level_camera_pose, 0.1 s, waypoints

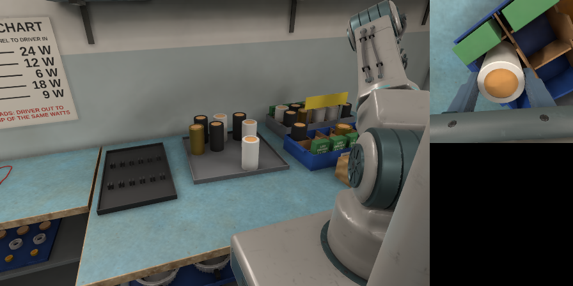R 582 378 885, 0 100 -1, -98 1 21, 55. Base. Camera 486, -1 45 89, 100 3 0
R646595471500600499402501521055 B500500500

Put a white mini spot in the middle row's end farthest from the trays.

R646596471500600499402500521045
